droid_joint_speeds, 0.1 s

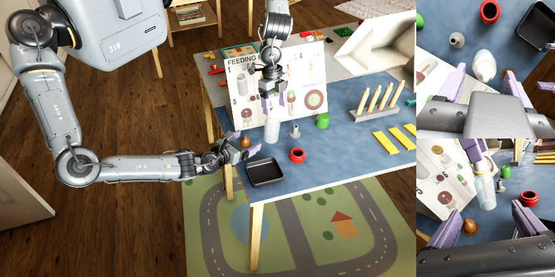R joints 45 24 -92 83 -5 17 -138, 416 134 870, 8 96 -26, 100 -8 0, 86. L joints 92 60 -114 118 -61 -17 131, 429 283 932, 19 -5 -98, -24 -97 0, 68. Torso joints 559. Base. Camera 815 -419 1592, -52 47 -72, 74 67 -9

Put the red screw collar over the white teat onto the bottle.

[0.00, 0.01, 0.00, 0.01, 0.00, 0.00, 0.00, 0.09, -0.24, -0.53, 0.05, -0.71, -0.01, 0.10, 0.28, 0.20, -0.001, 0.000, 0.000, 0.00]
